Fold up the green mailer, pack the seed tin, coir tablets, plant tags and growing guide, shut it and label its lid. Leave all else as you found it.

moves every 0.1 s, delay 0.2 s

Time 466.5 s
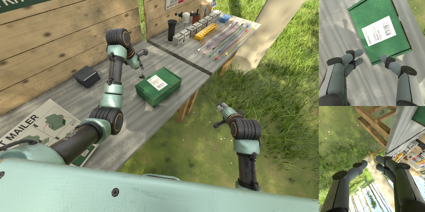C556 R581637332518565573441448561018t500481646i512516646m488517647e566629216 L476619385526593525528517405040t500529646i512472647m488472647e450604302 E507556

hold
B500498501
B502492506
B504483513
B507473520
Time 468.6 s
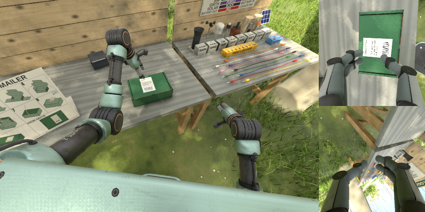C556 R581638332518566573441448562018t500481646i512516646m488517647e563629214 L475619385525594525528517405040t500529646i512472647m488472647e447604302 E507556

B506472521
B505480514
B502490507
hold
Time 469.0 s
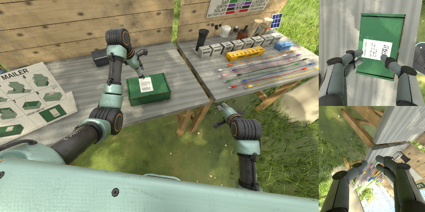C556 R581637332518566573441448561018t500481646i512516646m488517647e565629215 L475619385526593525528517405040t500529646i512472647m488472647e449604302 E507556

hold
hold
hold
hold
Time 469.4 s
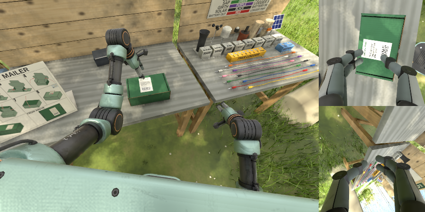C556 R581637332518565573441448561018t500481646i512516646m488517647e567629215 L476619385526593525528517405040t500529646i512472647m488472647e450604302 E507556

hold
R500499499
hold
hold
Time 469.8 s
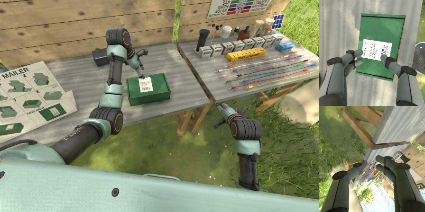C556 R581637332518566573441448561018t500481646i512516646m488517647e566629215 L476619385526593525528517405040t500529646i512472647m488472647e450604302 E507556

hold
L474496506500499503500
L447494512500499506500
L431491514500498507500
